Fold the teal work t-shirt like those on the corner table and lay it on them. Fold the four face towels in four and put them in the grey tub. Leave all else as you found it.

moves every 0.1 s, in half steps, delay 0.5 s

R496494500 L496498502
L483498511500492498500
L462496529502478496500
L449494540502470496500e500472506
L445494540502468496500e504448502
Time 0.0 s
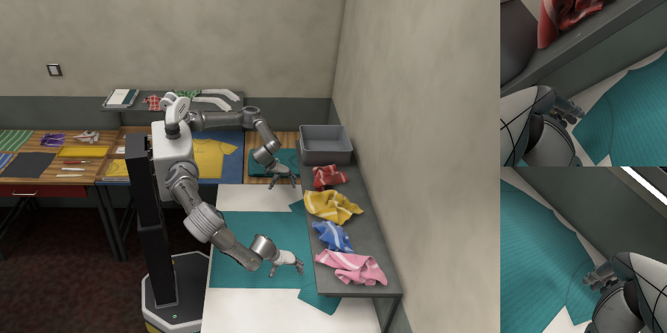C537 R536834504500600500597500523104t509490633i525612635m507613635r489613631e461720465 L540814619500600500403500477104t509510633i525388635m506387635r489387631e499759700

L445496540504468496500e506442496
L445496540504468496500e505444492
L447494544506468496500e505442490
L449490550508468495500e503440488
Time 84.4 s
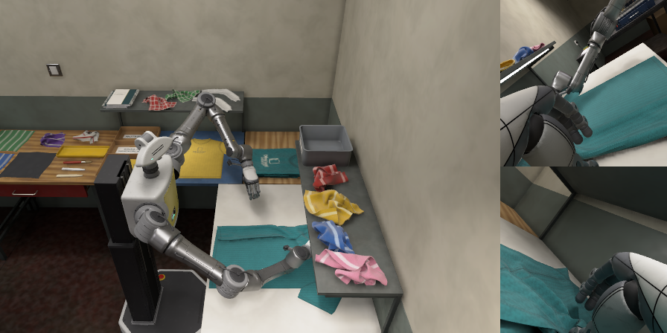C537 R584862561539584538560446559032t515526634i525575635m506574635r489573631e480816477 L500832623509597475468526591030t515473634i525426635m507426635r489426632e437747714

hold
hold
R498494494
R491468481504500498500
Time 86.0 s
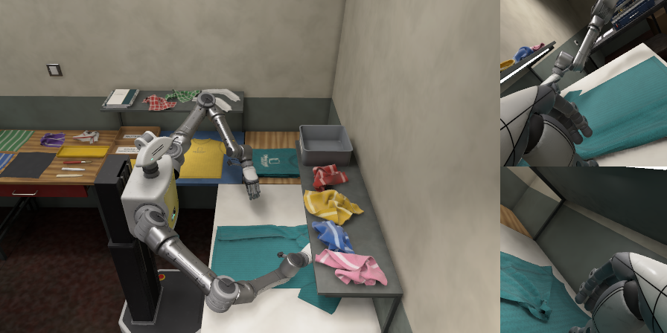C537 R574848535538585536561448559030t515528634i525574635m506574635r489574631e473801453 L500832623509597475468526591030t515473634i525426635m507426635r489426632e437747714

R471490428494500506500
R481492455496500504500
hold
hold
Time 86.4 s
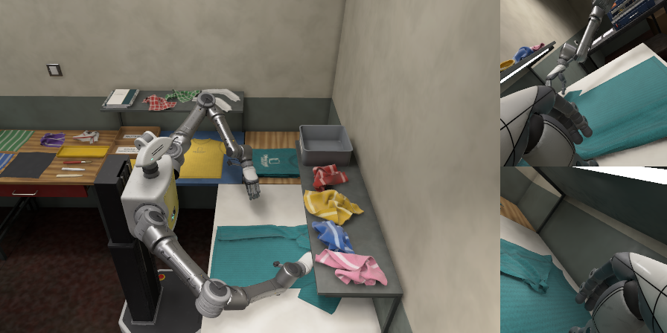C537 R568846519534588533563453561030t515528634i525574635m506574635r489574631e466792442 L500832623509597475468526591030t515473634i525426635m507426635r489426632e437747714

hold
R498498500
hold
R500500496500502500500 L495500482502502500500
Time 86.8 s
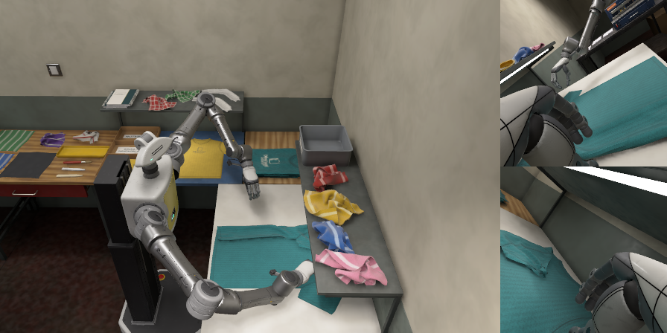C537 R563844506531590530565457563030t515528634i525574635m506574635r489574631e460783436 L500832623509597475468526591030t515473634i525426635m507426635r489426632e437747714

R503506490498504502500 L491504453504504502500
R507510483496504504500 L487508429506508502500
R509510481496504504500 L484506421506510502500
R507512483494506504500 L480506421504510502500
R507510485494506504500 L480508423504508500500
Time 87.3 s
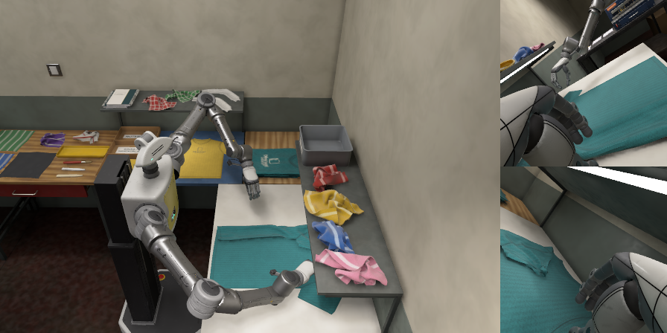C537 R563845506530591529565458563030t515528634i525574635m506574635r489574631e460782436 L500832623509597475468526591030t515473634i525426635m507426635r489426632e437747714

R507508485496506504500 L484508423504508500500
R507510483496506506500 L486508423504508500500
R509510483494506504500 L484508423504508502500
R507510483494504504500 L484506423504508502500
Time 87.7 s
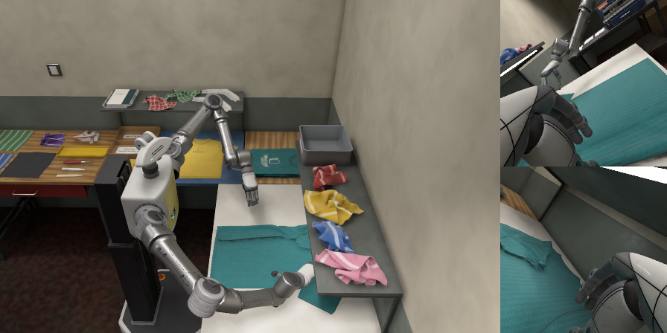C537 R565847503529592527568461562030t515528634i525574635m506574635r489574631e461781437 L498834610506598480473521594030t515472634i525426635m507426635r489426632e448747709

R505510484496504504500 L481508425504510500500
R507510483496506504500 L475512430504508500500
R507512485494506504500 L469514432504508500500e554536446
R507510485494506504500 L465514432502508500500e550538442
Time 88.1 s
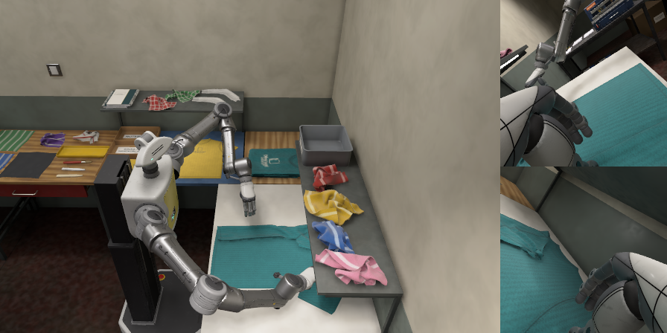C537 R567850499526594523572465560030t515528634i525574635m506574635r489574631e463779438 L495836593504599484479517596030t515472634i525426635m507426635r489426632e461758703

R507508485496506504500 L465516434502506500500e548536440
R507510485496504506500 L463516434504506500500e545538435
R509508487494504506500 L463514434504508500500e543536431
R509510489494504506500 L463518434502508500500e539536427
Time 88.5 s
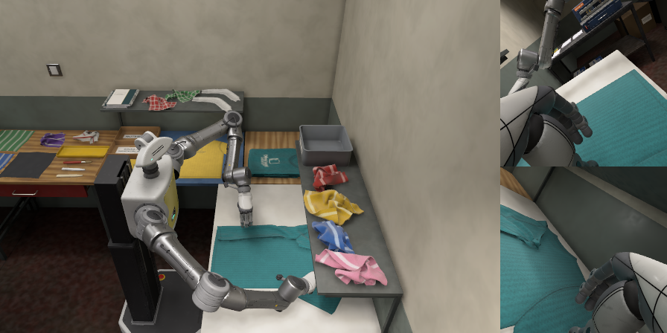C537 R569853495523595519575470559030t515528634i525574635m506574635r489574631e465777440 L491838577502599487485513598030t515473634i525426635m507426635r489426632e475766692

R509506491494506506500e522496521 L465516434502508500500
R510506493494506506500 L465516434504506500500
R509508491494504506500 L465516434504506500500
R511506491494504506500 L465514434502508500500
